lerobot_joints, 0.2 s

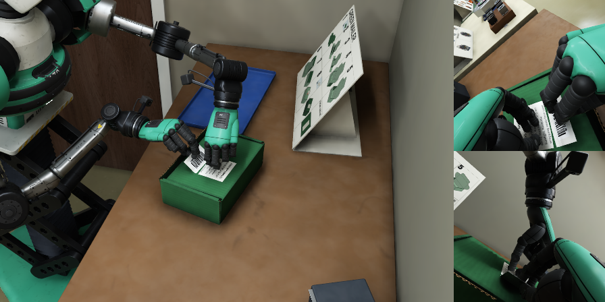R joints 21 15 -53 120 -55 -72 63, 508 -14 883, 73 -7 -68, 68 -8 73, 0, tips 14 38 124, 23 50 124, 6 50 125, -10 43 57, -22 41 52. L joints 78 17 -60 72 82 -80 -38, 568 -13 877, -2 11 -99, -9 99 11, 9, tips 15 -35 124, 24 -59 125, 6 -59 126, -10 -40 66, -22 -39 59. Torso joints 200. Base. Camera 875 -876 1656, -24 73 -64, 95 31 0
{"right_j1.pos": 21.1, "right_j2.pos": 14.9, "right_j3.pos": -53.3, "right_j4.pos": 120.3, "right_j5.pos": -55.2, "right_j6.pos": -71.6, "right_j7.pos": 63.1, "right_grip.pos": 0, "right_thumb_x.pos": 14.1, "right_thumb_y.pos": 37.8, "right_thumb_z.pos": 123.5, "right_index_x.pos": 23.0, "right_index_y.pos": 50.5, "right_index_z.pos": 124.4, "right_middle_x.pos": 5.9, "right_middle_y.pos": 49.7, "right_middle_z.pos": 125.0, "right_ring_x.pos": -9.9, "right_ring_y.pos": 42.8, "right_ring_z.pos": 57.1, "right_little_x.pos": -21.7, "right_little_y.pos": 41.0, "right_little_z.pos": 52.0, "left_j1.pos": 78.1, "left_j2.pos": 17.1, "left_j3.pos": -60.1, "left_j4.pos": 71.6, "left_j5.pos": 81.6, "left_j6.pos": -79.6, "left_j7.pos": -38.5, "left_grip.pos": 10, "left_thumb_x.pos": 15.1, "left_thumb_y.pos": -34.9, "left_thumb_z.pos": 124.0, "left_index_x.pos": 23.9, "left_index_y.pos": -59.2, "left_index_z.pos": 125.0, "left_middle_x.pos": 6.2, "left_middle_y.pos": -59.1, "left_middle_z.pos": 125.5, "left_ring_x.pos": -9.9, "left_ring_y.pos": -39.9, "left_ring_z.pos": 66.3, "left_little_x.pos": -21.6, "left_little_y.pos": -39.0, "left_little_z.pos": 59.5, "t1.pos": 199.8, "forward.pos": 0.0, "left.pos": 0.0, "turn_left.pos": 0.0}

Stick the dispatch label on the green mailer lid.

{"right_j1.pos": 21.2, "right_j2.pos": 14.9, "right_j3.pos": -53.2, "right_j4.pos": 120.2, "right_j5.pos": -55.1, "right_j6.pos": -71.5, "right_j7.pos": 63.1, "right_grip.pos": 0, "right_thumb_x.pos": 13.6, "right_thumb_y.pos": 43.2, "right_thumb_z.pos": 121.7, "right_index_x.pos": 22.5, "right_index_y.pos": 49.2, "right_index_z.pos": 124.1, "right_middle_x.pos": 5.7, "right_middle_y.pos": 46.7, "right_middle_z.pos": 123.5, "right_ring_x.pos": -10.0, "right_ring_y.pos": 43.0, "right_ring_z.pos": 57.0, "right_little_x.pos": -21.0, "right_little_y.pos": 40.1, "right_little_z.pos": 52.8, "left_j1.pos": 77.0, "left_j2.pos": 17.1, "left_j3.pos": -60.4, "left_j4.pos": 71.3, "left_j5.pos": 81.1, "left_j6.pos": -78.5, "left_j7.pos": -39.2, "left_grip.pos": 10, "left_thumb_x.pos": 15.3, "left_thumb_y.pos": -34.9, "left_thumb_z.pos": 124.0, "left_index_x.pos": 23.4, "left_index_y.pos": -59.1, "left_index_z.pos": 124.7, "left_middle_x.pos": 6.5, "left_middle_y.pos": -59.1, "left_middle_z.pos": 124.7, "left_ring_x.pos": -10.1, "left_ring_y.pos": -40.1, "left_ring_z.pos": 66.2, "left_little_x.pos": -21.3, "left_little_y.pos": -38.9, "left_little_z.pos": 60.1, "t1.pos": 199.7, "forward.pos": 0.1, "left.pos": -0.1, "turn_left.pos": 0.0}
